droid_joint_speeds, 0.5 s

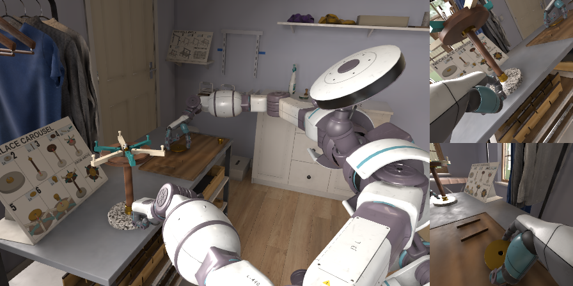R joints 116 80 -86 72 134 -64 -30, 717 -609 851, -15 47 -87, 94 33 1, 53, tips 22 8 153, 22 109 155, 9 54 83. L joints 119 53 -91 118 54 -45 41, 740 69 838, 17 -13 -98, -77 60 -21, 0, tips 45 -96 117, 40 -136 150, 8 -50 80. Torso joints 289. Base. Camera 538 864 1469, 0 -93 -37, -100 -1 4

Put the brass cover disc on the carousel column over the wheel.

[0.10, 0.02, 0.10, 0.10, -0.13, -0.08, 0.22, 0.68, 0.000, 0.000, 0.000, 0.000, 0.000, 0.000, 0.000, 0.002, -0.008, 0.00, 0.00, 0.00, 0.00, 0.00, 0.00, 0.00, 1.00, 0.000, 0.000, 0.000, 0.000, 0.000, 0.000, 0.000, 0.000, 0.000, 0.000, 0.000, 0.000, 0.000]
